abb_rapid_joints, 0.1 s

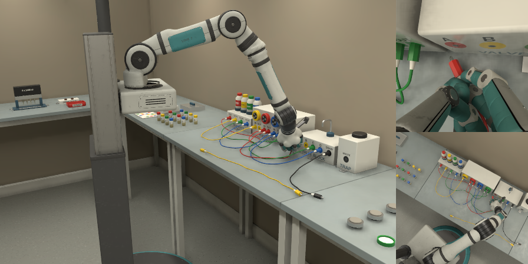R joints 14 65 89 -98 -36 -138, 696 -11 28, 41 50 -76, -50 -58 -65, 18, tips 0 29 93, 9 -2 147, -2 -8 132, 7 -11 113, -9 -3 147. Torso joints 767. Base. Camera -125 -1477 578, 25 93 -27, 96 -27 -3
MoveAbsJ [14.4,64.9,89.3,-97.8,-36.0,-137.8], vmax, fine, tool0;
g_MoveTo 18.0;
Set_thumb [0.0,29.3,93.3];
Set_index [9.4,-2.0,147.1];
Set_middle [-2.3,-7.9,132.3];
Set_ring [7.1,-11.3,112.6];
Set_little [-9.3,-2.7,147.4];
Set_torso [767.0];
Set_base [0.0,0.0,0.0];

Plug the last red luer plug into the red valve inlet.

MoveAbsJ [14.2,64.5,90.1,-96.5,-35.5,-138.1], vmax, fine, tool0;
g_MoveTo 19.8;
Set_thumb [0.0,26.9,97.6];
Set_index [3.2,-1.0,143.6];
Set_middle [-3.9,-9.6,131.0];
Set_ring [10.2,-13.6,106.3];
Set_little [-2.6,-2.7,143.9];
Set_base [0.1,0.0,0.0];
